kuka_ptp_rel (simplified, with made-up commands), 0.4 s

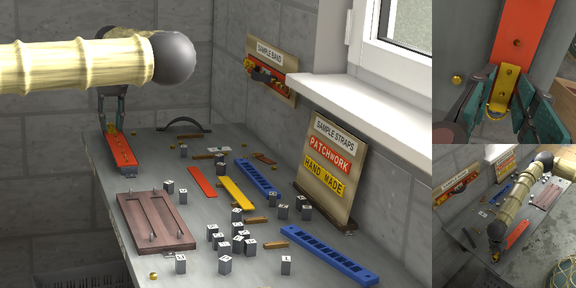R joints 91 7 84 99 -89 -84 11, 607 231 45, -1 0 -100, -99 14 1, 31. Torso joints 490. Camera 88 -1552 612, 41 86 -32, 91 -42 4

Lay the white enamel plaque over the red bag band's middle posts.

PTP_REL {A1 0.33, A2 2.92, A3 1.03, A4 -1.90, A5 0.76, A6 -1.34, A7 -5.35}
GRIP(70.6)
SET_torso({t1 2.5})
